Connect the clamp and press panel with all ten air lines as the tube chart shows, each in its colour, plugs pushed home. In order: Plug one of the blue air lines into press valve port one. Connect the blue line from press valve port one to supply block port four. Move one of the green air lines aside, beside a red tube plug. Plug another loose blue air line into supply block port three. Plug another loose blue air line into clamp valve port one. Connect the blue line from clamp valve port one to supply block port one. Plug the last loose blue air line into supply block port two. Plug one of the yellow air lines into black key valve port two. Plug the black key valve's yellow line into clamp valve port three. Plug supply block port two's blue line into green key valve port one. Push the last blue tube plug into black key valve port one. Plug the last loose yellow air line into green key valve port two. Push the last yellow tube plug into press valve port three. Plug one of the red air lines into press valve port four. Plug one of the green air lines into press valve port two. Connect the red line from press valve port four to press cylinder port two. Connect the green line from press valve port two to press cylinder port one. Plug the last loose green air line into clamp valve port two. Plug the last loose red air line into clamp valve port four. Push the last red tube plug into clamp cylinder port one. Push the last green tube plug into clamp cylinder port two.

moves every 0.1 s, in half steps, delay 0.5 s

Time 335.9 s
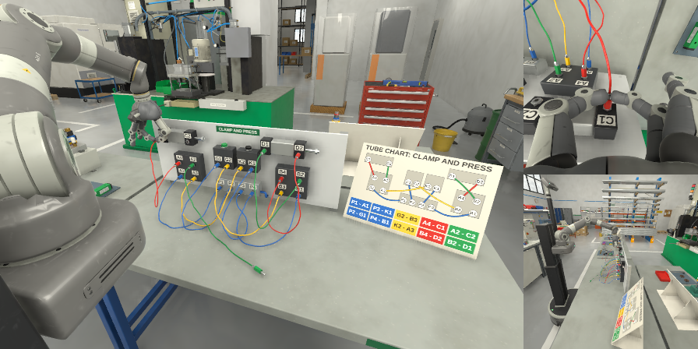C527 R387589508503599513404500527004t500483659i530595676m500511660r470604672e374496404

Ri500512491r500509492
R499490497i500509492r500506495
R498476492i500505495
R495466474i500504496
R491464450i500505496
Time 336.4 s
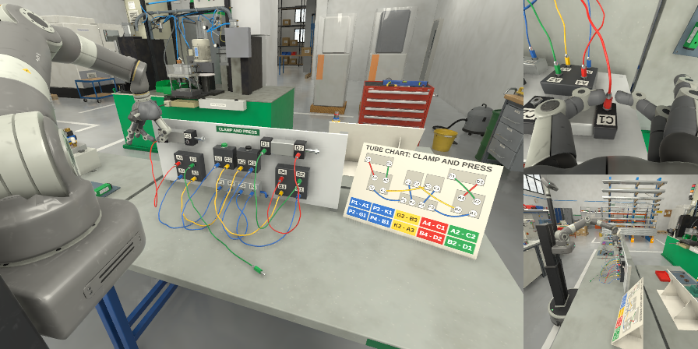C527 R387589509503599513404500527014t500480658i530612667m500517660r470617664e374496404

R507474431500504500500
R534492418498508499500i500504496
R559506414498516499500
R569514418497526501500
R571520422496534502500
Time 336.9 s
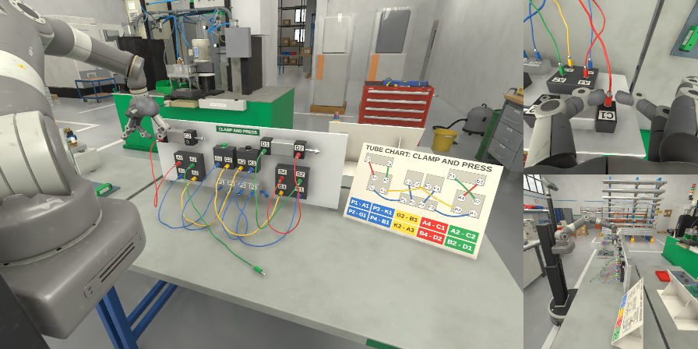C527 R387585506503599513404500527014t500480658i530619662m500517661r470625657e373492401

R572522425494540501500
R574524426494544501500
R575524427497546501500
R575524427497548501500
R574524428496550502500
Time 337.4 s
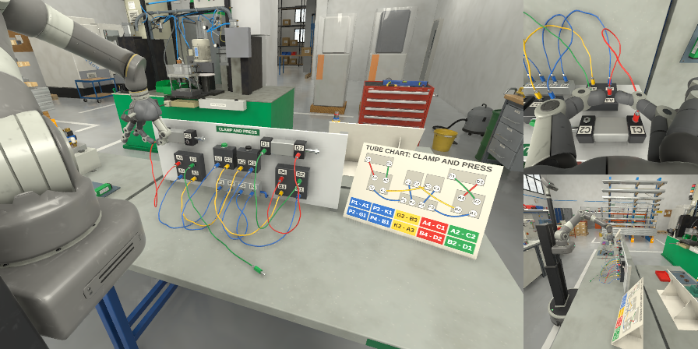C527 R399584482505599512409499542014t500480658i530624657m500517661r470625657e368478388

R576524429498552503500
R579526429498554503500
R579526429498556503500
R576526429498554503500e529496518
R576526429498554503500
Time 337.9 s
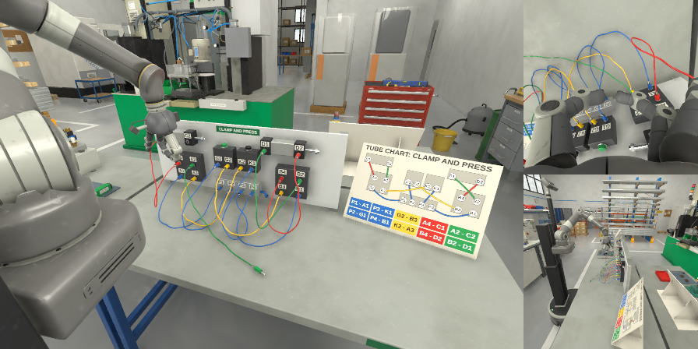C527 R419591461507600507436499577014t500480658i530625657m500517661r470625657e369473384

R579526429501554503500
R579528429501552503500
R576528429501550503500
R578530430501548503500
R576530429501546503500
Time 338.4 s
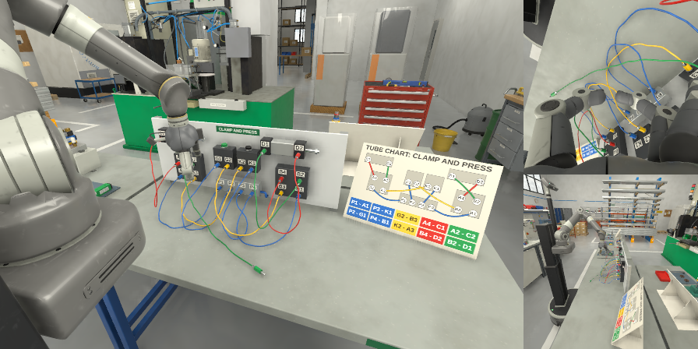C527 R440598442505600503483498599014t500480658i530625657m500517661r470625657e375472387

R576530429501542503500
R575532431502538501500
R575536431502534501500
R573538430502530501500
R573542434500520500500e579536536
